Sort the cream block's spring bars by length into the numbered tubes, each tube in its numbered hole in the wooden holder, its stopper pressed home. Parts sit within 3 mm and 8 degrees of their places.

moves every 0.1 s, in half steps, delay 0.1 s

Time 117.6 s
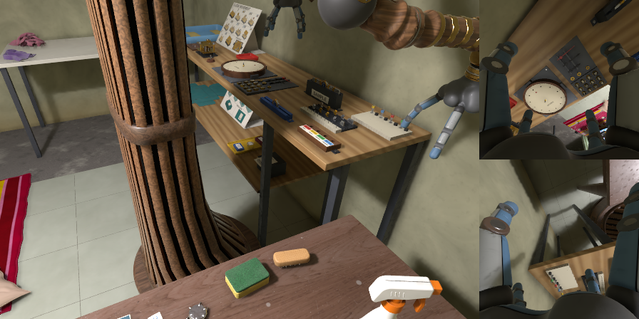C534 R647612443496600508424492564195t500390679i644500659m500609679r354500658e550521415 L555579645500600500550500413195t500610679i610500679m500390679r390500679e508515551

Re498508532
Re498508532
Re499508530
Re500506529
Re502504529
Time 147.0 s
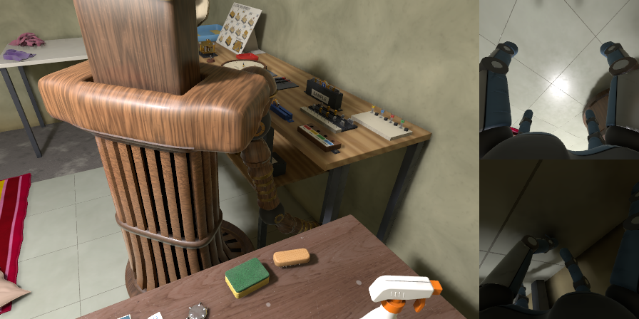C534 R629859539537591518585459533011t500484679i646500658m500515679r357500660e534728489 L384772650500600500594500534195t500610679i610500679m500390679r390500679e439713563

R486498496
R485500495
R486500493
R487498494
R487498494
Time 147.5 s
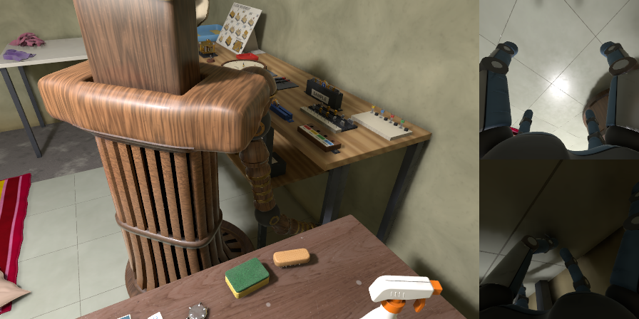C534 R626859538537591518585459533011t500484679i646500658m500515679r357500660e529729488 L384772650500600500594500534195t500610679i610500679m500390679r390500679e439713563

R489498495
R495498497
hold
hold
hold
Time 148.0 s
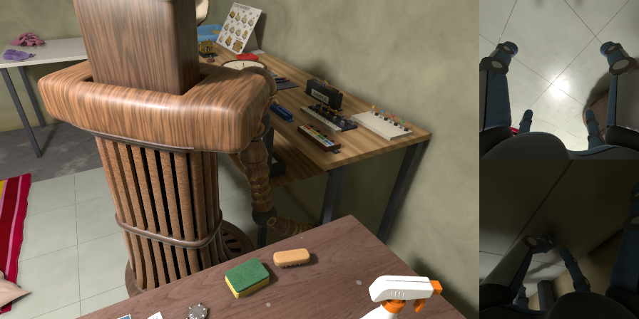C534 R624859537537591518585459533011t500484679i646500658m500515679r357500660e526729487 L384772650500600500594500534195t500610679i610500679m500390679r390500679e439713563

hold
hold
hold
hold
hold
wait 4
